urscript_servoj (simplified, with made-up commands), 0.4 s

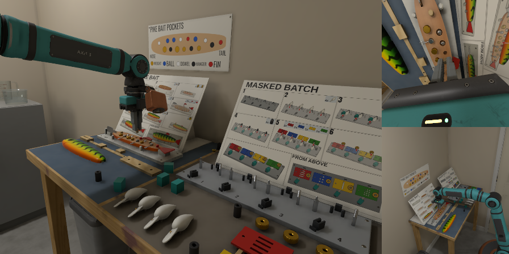R joints 46 14 85 0 80 92, 576 -530 76, 0 -1 -100, 68 -74 0, 8. Base. Camera -267 -637 300, 96 -11 -26, -11 -99 3
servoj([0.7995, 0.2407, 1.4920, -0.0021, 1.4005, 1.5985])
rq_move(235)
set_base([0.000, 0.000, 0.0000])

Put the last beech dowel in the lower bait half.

servoj([0.7910, 0.2475, 1.5119, 0.0045, 1.3739, 1.5951])
rq_move(255)
set_base([0.000, 0.000, 0.0003])
